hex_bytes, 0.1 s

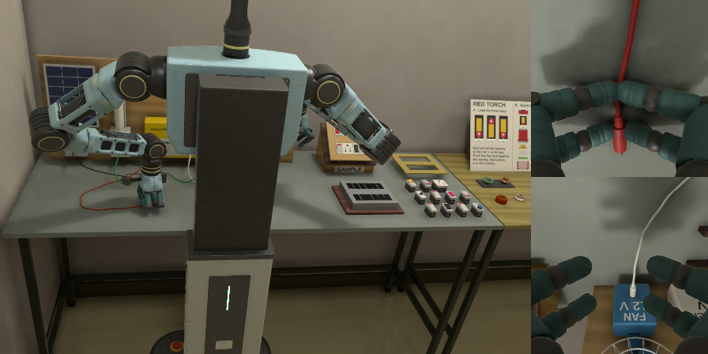R 159 697 1471, -2 99 17, -99 1 -16, 39, tips 19 -28 112, 19 28 112, -19 28 112, -19 -28 112. L -283 882 1292, -5 100 -2, -48 0 88, 0, tips 19 5 109, 19 -7 109, -19 -11 107, -19 11 107. Base. Camera 874, 5 49 87, 99 -10 0

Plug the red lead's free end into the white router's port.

800800800800800800A61800800800800800800800800800800800800800800800800800800FFF80080080080080080080080080080080A80C800800800
